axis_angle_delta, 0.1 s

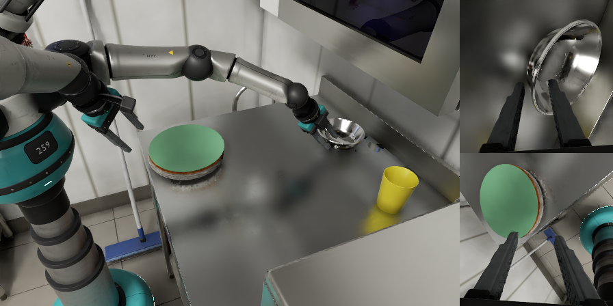R 181 148 205, 5 48 -88, -4 -88 -48, 50. L 587 551 40, 47 41 -78, 34 74 58, 32. Camera 639 -343 660, -31 72 -62, 92 40 0

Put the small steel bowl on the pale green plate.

right position: 0.0 0.0 0.0
left position: 0.0 0.0 0.0; rotation: 0.77 -0.47 0.44 0.1; gripper: 0.0
